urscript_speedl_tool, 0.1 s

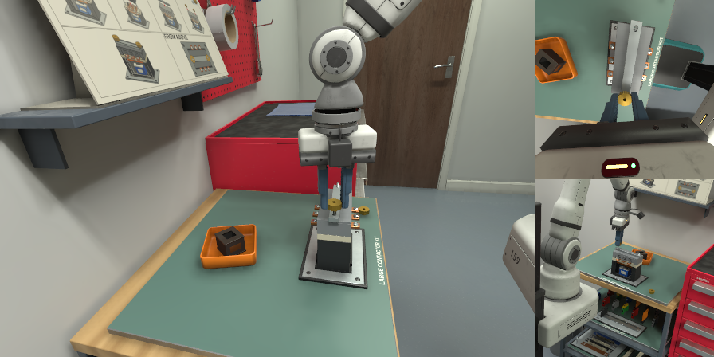R 95 234 425, 0 100 0, 100 0 -4, 23. Base. Camera 1199, -3 40 92, 100 7 0

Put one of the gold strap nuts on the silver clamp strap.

speedl(in_tool([-0.005, 0.002, 0.030, 0.00, 0.00, 0.00]), a=5)
rq_move(226)
set_base([0.000, 0.000, 0.00])
